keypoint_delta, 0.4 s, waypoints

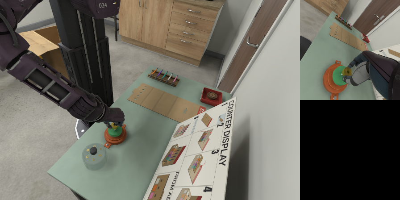R -87 521 378, 0 100 0, 81 0 59, 12, tips 13 21 105, 14 55 105, 5 38 53, -9 36 47, -18 35 43. Base. Camera 598, 7 70 71, 99 -10 0

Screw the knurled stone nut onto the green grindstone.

R500505501510500508490500493t501514496i501486496m500500500r500500500l500500500 B500500500
